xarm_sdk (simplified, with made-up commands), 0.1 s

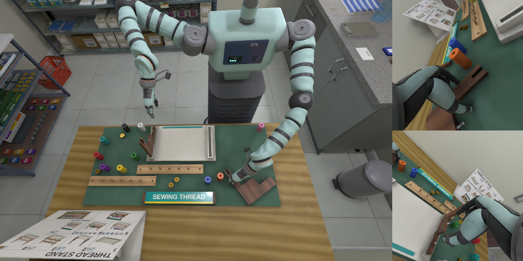R 331 -416 268, 0 0 -100, 98 -17 0, 34, tips 12 7 104, 12 71 105, 5 37 62. L 583 -49 23, 0 0 -100, -55 83 0, 34, tips 13 -8 105, 13 -71 106, 5 -37 62. Base. Camera 787 -196 913, -48 -5 -88, 0 100 -5
right.set_servo_cartesian([330.6, -415.7, 267.9, -179.8, -0.1, 80.1])
right.set_gripper_position(356)
right.move_thumb(12.3, 7.3, 104.3)
right.move_index(12.4, 70.8, 105.3)
right.move_middle(5.2, 36.5, 62.0)
left.set_servo_cartesian([583.1, -49.1, 23.0, 180.0, 0.3, -146.3])
left.set_gripper_position(354)
left.move_thumb(12.8, -7.7, 104.9)
left.move_index(13.2, -70.9, 105.7)
left.move_middle(4.9, -36.8, 62.5)
base.move(0.0, 0.0, 0.0)

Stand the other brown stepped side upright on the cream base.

right.set_servo_cartesian([330.5, -415.4, 267.9, -179.8, 0.0, 80.1])
right.set_gripper_position(357)
right.move_thumb(12.5, 7.5, 104.2)
right.move_index(12.5, 70.5, 105.2)
right.move_middle(5.3, 36.5, 61.5)
left.set_servo_cartesian([575.6, -37.5, 22.2, 180.0, 0.3, -146.3])
left.set_gripper_position(350)
left.move_thumb(12.9, -7.6, 104.9)
left.move_index(13.2, -71.1, 105.7)
left.move_middle(4.9, -36.8, 61.7)
base.move(0.1, 0.0, 0.0)
